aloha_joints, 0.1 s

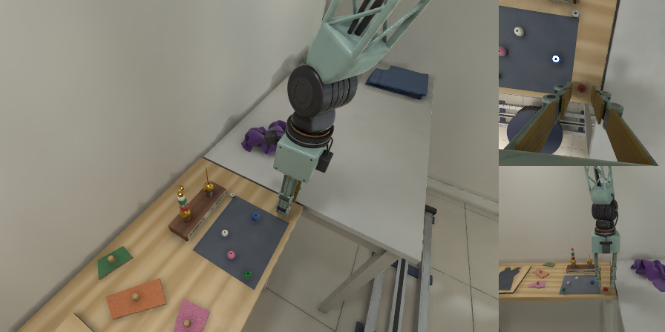R joints 29 46 115 0 19 -28, 642 -333 54, 0 0 -100, 0 -100 0, 43. Torso joints 156. Camera 571 47 585, 31 -60 -73, -86 -50 5
[0.498, 0.805, 2.002, -0.001, 0.333, -0.496, 0.24, 0.156]

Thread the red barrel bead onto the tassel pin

[0.498, 0.829, 2.000, -0.004, 0.310, -0.493, 0.24, 0.156]
